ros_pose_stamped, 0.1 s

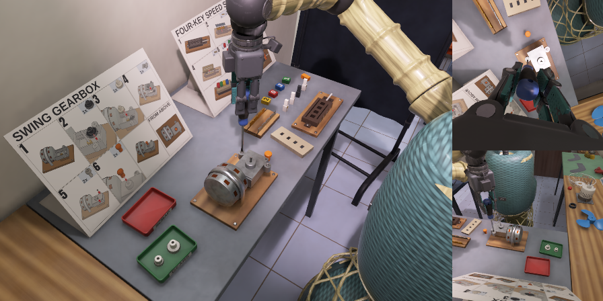R 543 80 249, 0 0 -100, -74 67 0, 31. Camera 190 639 761, 41 -56 -72, -81 -59 0
pose: {position: {x: 0.5434, y: 0.0802, z: 0.2486}, orientation: {x: -0.407, y: 0.914, z: 0.001, w: 0.001}}
gripper: {position: 0.0310}

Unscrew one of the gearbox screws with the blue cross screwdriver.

pose: {position: {x: 0.5432, y: 0.0807, z: 0.2529}, orientation: {x: -0.444, y: 0.896, z: 0.000, w: -0.004}}
gripper: {position: 0.0000}
